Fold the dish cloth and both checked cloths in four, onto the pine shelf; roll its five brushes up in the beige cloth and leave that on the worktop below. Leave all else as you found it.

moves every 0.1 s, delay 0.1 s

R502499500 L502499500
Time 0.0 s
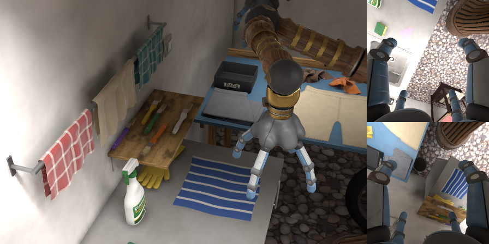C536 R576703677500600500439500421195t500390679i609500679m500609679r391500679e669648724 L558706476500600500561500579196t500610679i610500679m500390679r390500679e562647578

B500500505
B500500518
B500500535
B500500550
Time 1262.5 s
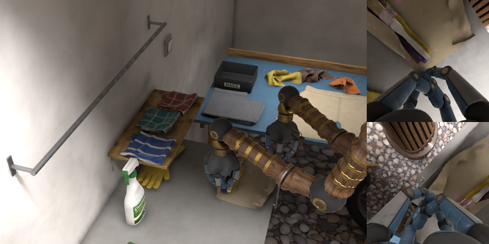C536 R597814611494598481405500533000t500490678i475500613m500509677r514500653e657747536 L535810569505600505595497468000t500505675i475500613m500487679r516500649e609750495

hold
hold
hold
hold
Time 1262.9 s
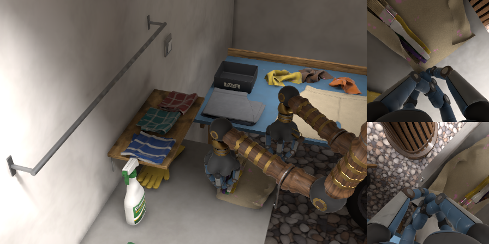C536 R597814611494598481405500533000t500490678i475500613m500509677r514500653e657747536 L535810569505600505595497468000t500505675i475500613m501487679r516500649e609750495

hold
hold
hold
hold
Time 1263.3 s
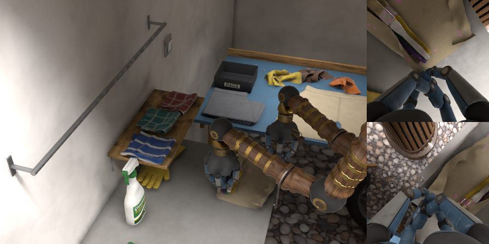C536 R597814611494598481405500533000t500490678i475500613m500509677r514500653e657747536 L535810569505600505595497468000t500505675i475500613m501487679r516500649e609750495

hold
Lm499510495
hold
hold
hold
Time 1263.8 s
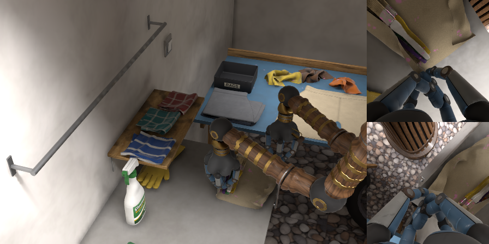C536 R597814611494598481405500533000t500490678i475500613m500509677r514500653e657747536 L535810569505600505595497468000t500505675i475500613m501487679r516500649e609750495

hold
hold
L503500498501500502500
L505501497502500504500
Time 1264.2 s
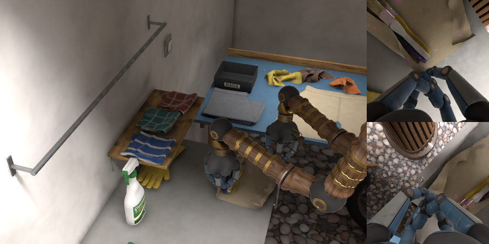C536 R597814611494598481405500533000t500490678i475500613m500509677r514500653e657747536 L535810569505600505595497468000t500505675i475500613m501487679r516500649e609750495

L508502496502500506500
L509504495502500508500
L510506495503499508500
L511508496504499508500
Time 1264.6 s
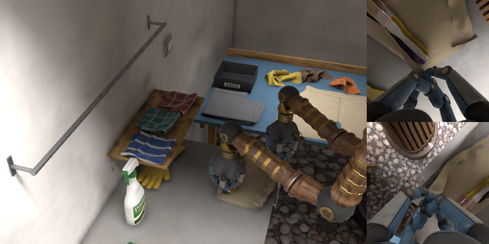C536 R597814611494598481405500533000t500490678i475500613m500509677r514500653e657747536 L538812568497600508595506468000t500505675i475500613m501487679r516500649e613752488

L510510496503500509500
L508510496503500508500
L507510497503499506500
L505508498502499505500
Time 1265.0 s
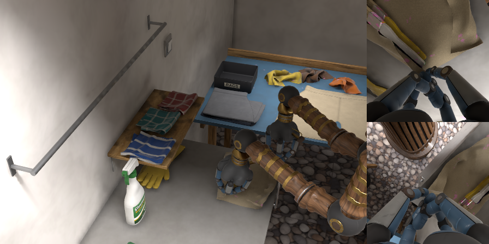C536 R597814611494598481405500533000t500490678i475500613m500509677r514500653e657747536 L542816566483598513593520470000t500505675i475500613m501487679r516500649e618755477

L503504499501500503500
hold
hold
L501500499
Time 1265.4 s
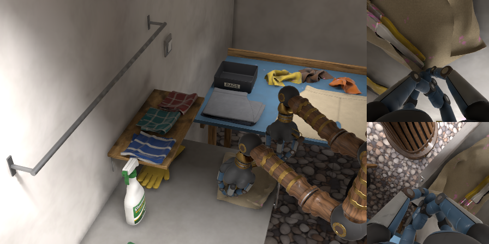C536 R597814611494598481405500533000t500490678i475500613m500509677r514500653e657747536 L542818566480597514593524471000t500505675i475500613m501487679r516500649e620755473

hold
hold
hold
hold
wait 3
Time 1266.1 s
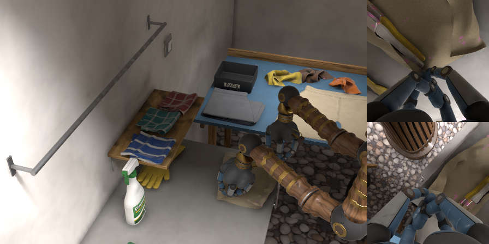C536 R597814611494598481405500533000t500490678i475500613m500509677r514500653e657747536 L542818566480597514593524470000t500505675i475500613m501487679r516500649e620755473

hold
hold
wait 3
Lt500506502m499497500
Lt500511503m499495501
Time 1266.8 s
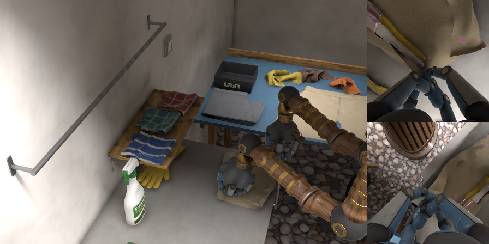C536 R597814611494598481405500533000t500490678i475500613m500509677r514500653e657747536 L542818566480597514593524470000t500505675i475500613m501487679r516500649e620755473

hold
Lt500511503m499497500
Lt500511502
Lt500511502m500500499
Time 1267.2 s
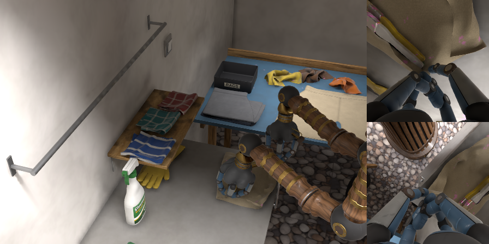C536 R597814611494598481405500533000t500490678i475500613m500509677r514500653e657747536 L542818566480597514593524470014t500516678i475500613m500483680r516500649e620755473

Lt500511502
Lt500511501
Lt500511501
Lt500511500
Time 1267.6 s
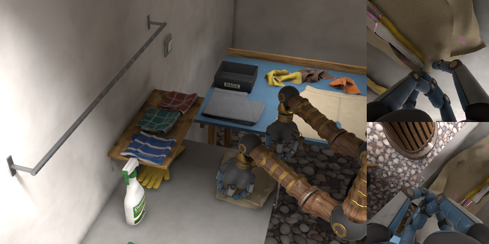C536 R597814611494598481405500533000t500490678i475500613m500509677r514500653e657747536 L542818566480597514593524470028t500530680i475500613m500483679r516500649e620755473

Lt500511500
Lt500511500
L502499499t500511499
L503497499t500510499
